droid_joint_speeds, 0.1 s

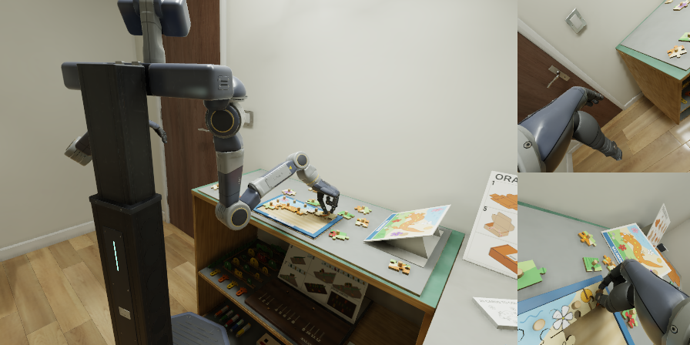R joints 70 8 -39 107 -22 -78 36, 372 -491 47, 1 -12 -99, 37 -92 11, 0, tips 16 38 124, 18 59 126, 6 45 63, -10 43 56, -22 42 51. L joints -88 -54 123 103 76 -91 -29, 401 410 193, 3 -2 -100, -91 42 -4, 96, tips 15 12 123, 21 -106 124, 4 -106 125, -13 -107 122, -28 -104 102. Torso joints 636. Base. Camera -618 -635 518, 86 39 -32, 42 -91 4

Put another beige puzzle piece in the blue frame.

[0.01, -0.05, 0.01, -0.07, -0.03, 0.11, 0.02, 1.00, 0.000, 0.000, 0.000, 0.000, 0.000, 0.000, 0.000, 0.000, 0.000, 0.000, 0.000, 0.000, 0.000, 0.000, 0.000, 0.00, 0.00, 0.00, 0.00, 0.00, 0.00, 0.00, 0.00, 0.000, 0.000, 0.000, 0.000, 0.000, 0.000, 0.000, 0.000, 0.000, 0.000, 0.000, 0.000, 0.000, 0.000, 0.000, 0.000, 0.000, 0.000, 0.00]
